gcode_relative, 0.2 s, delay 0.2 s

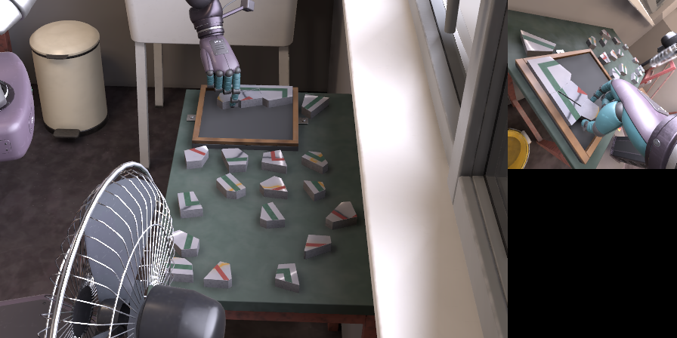R 573 203 34, -1 -2 -100, 17 -98 2, 28, tips 15 17 124, 15 75 126, 6 45 63, -10 42 56, -22 42 51. Base. Camera 235 -1382 1052, 20 77 -60, 97 -24 1

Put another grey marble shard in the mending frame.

G91 G1 X0.1 Y-0.2 Z3.9 A0.0 B0.0 C0.0 S29.2
M100 (middle) 0.0 0.0 3.1
M100 (little) -0.9 0.5 1.4
